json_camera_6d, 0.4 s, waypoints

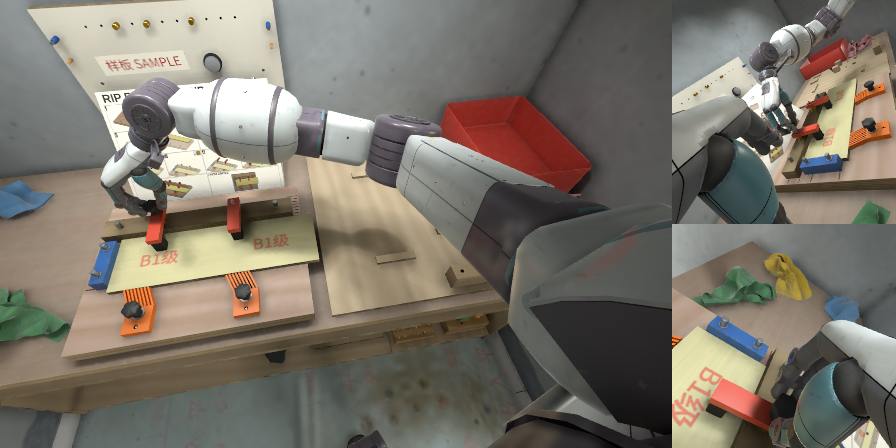R -428 -44 679, 1 59 81, -99 13 -8, 21, tips 20 39 153, 34 79 154, 9 80 154. L -711 94 443, 26 37 89, -71 70 -9, 119, tips 21 14 152, 30 -130 154, 6 -130 154. Base. Head -27 54. Camera 654, 0 -59 -81
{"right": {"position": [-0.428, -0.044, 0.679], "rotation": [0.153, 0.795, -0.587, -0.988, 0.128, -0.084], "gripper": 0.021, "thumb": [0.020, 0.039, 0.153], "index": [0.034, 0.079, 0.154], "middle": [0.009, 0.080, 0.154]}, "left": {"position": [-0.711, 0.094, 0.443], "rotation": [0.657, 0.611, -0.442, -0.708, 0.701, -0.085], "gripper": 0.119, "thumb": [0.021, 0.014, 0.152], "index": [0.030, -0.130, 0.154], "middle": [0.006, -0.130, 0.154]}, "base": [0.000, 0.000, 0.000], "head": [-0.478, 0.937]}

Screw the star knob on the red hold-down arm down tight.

{"right": {"position": [-0.428, -0.043, 0.680], "rotation": [-0.489, 0.709, -0.508, -0.872, -0.390, 0.295], "gripper": 0.006, "thumb": [0.025, 0.065, 0.144], "index": [0.031, 0.064, 0.150], "middle": [0.009, 0.067, 0.149]}, "left": {"position": [-0.711, 0.094, 0.443], "rotation": [0.657, 0.610, -0.442, -0.708, 0.701, -0.085], "gripper": 0.119, "thumb": [0.021, 0.014, 0.152], "index": [0.030, -0.130, 0.154], "middle": [0.006, -0.130, 0.154]}, "base": [0.000, 0.000, 0.000], "head": [-0.464, 0.938]}
